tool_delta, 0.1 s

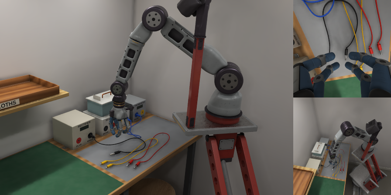R -111 751 1454, 0 100 0, 64 0 -77, 29, tips 18 -23 131, 18 23 131, -18 15 147, -18 -15 147. Base. Camera 861, 2 35 94, 100 -5 0

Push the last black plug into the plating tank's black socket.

R504508506501500496500t500500500i500500500m500501499r500500500 B500500500
